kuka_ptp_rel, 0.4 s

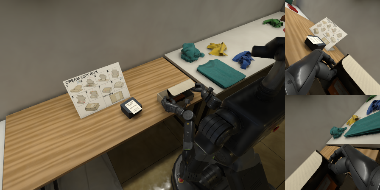R joints -5 13 -34 121 -59 -55 141, 448 -112 121, 87 44 -23, 46 -89 5, 1, tips 15 38 124, 22 55 125, 4 53 126, -12 49 121, -26 49 109. L joints -4 14 -36 121 -57 -55 142, 450 105 119, 86 -46 -23, -48 -88 -4, 11, tips 15 -35 124, 21 -62 128, 5 -59 125, -12 -57 121, -25 -53 109. Torso joints 296. Base. Camera -129 617 943, 61 -33 -72, -51 -86 -4

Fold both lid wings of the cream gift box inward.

R: PTP_REL {A1 0.03, A2 -0.06, A3 -0.03, A4 -0.04, A5 -0.05, A6 0.00, A7 -0.01}
R: GRIP(0.0)
R: SET_thumb({thumb_x 2.0, thumb_y -0.2, thumb_z 0.0})
R: SET_index({index_x -0.6, index_y -1.2, index_z -0.6})
R: SET_middle({middle_x 0.5, middle_y -1.7, middle_z -1.0})
R: SET_little({little_x 2.3, little_y -0.1, little_z -0.2})
L: PTP_REL {A1 -0.05, A2 0.03, A3 -0.02, A4 0.05, A5 -0.04, A6 -0.01, A7 0.03}
L: GRIP(59.4)
L: SET_thumb({thumb_x 0.0, thumb_y 22.3, thumb_z 0.5})
L: SET_index({index_x 0.0, index_y -21.7, index_z -3.3})
L: SET_middle({middle_x -1.0, middle_y -23.1, middle_z 0.0})
L: SET_ring({ring_x 0.0, ring_y -20.3, ring_z 1.3})
L: SET_little({little_x -2.0, little_y -28.2, little_z 0.9})
SET_base({forward -0.1, left -0.3, turn_left -0.02})
